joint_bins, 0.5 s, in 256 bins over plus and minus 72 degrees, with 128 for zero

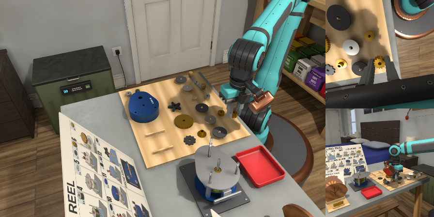R joints -34 -27 127 0 79 -56, 328 181 913, 1 0 -100, -100 0 -1, 24. Camera 750 708 1510, -22 -71 -66, -94 33 -4

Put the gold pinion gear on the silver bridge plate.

127 130 116 129 137 129 34
